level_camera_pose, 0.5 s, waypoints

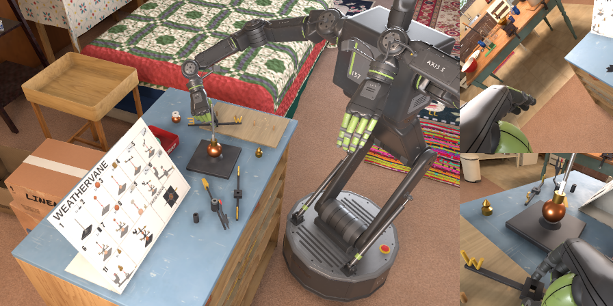R -70 1025 1252, 41 91 -3, -4 -1 -100, 14, tips 15 26 124, 15 64 126, 6 45 62, -10 42 56, -22 41 51. L 297 669 778, 0 100 0, 59 0 81, 96, tips 15 12 123, 21 -106 124, 4 -106 125, -13 -107 122, -28 -104 102. Base. Camera 1059, -1 69 72, 100 1 0
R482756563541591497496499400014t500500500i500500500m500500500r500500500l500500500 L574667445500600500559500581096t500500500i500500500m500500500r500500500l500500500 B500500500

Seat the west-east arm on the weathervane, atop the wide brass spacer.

R482754563541591497496499400001t502517496i503483494l501499501
